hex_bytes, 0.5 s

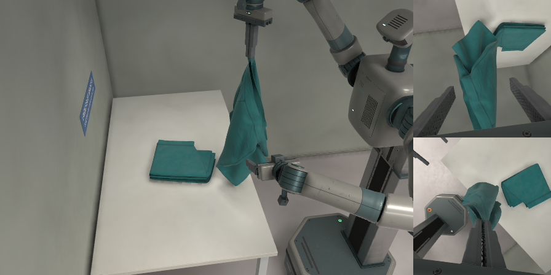R 154 538 1214, 0 100 0, -74 0 68, 3. L 195 820 948, -17 48 86, -98 0 -20, 102. Base. Camera 2007, 0 60 80, 100 1 0

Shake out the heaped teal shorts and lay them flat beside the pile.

8098427F18127F8AC8F957BF7DF9306BB77D7763A2800800800
